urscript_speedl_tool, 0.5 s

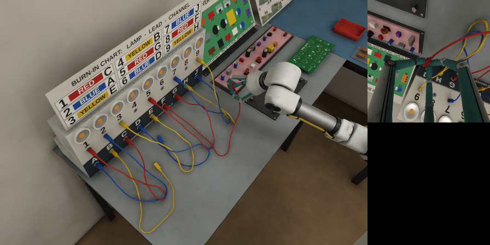R 194 850 768, -38 75 54, -82 0 -58, 7, tips 0 -15 199, 5 5 197, -5 5 197. Base. Camera 957, 1 82 58, 100 -1 0

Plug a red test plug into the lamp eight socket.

speedl(in_tool([-0.127, 0.145, 0.018, -0.17, 0.06, -0.22]), a=5)
rq_move(243)
set_thumb([0.000, -0.002, 0.000])
set_index([0.004, -0.003, 0.000])
set_middle([-0.005, -0.001, 0.003])
set_base([0.000, 0.000, 0.000])
